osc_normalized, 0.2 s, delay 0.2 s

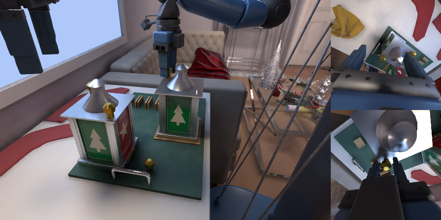R 398 -180 977, 0 0 -100, 52 85 0, 36. L 630 73 1097, 3 -2 -100, 18 -98 3, 94. Base. Camera 439 402 1179, -5 -86 -51, -100 6 0

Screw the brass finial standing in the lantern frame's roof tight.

[0.000, 0.000, 0.000, 0.000, 0.000, 0.000, 0.67, 0.000, 0.000, 0.000, 0.000, 0.000, 0.000, -1.00, 0.000, 0.000, 0.000]
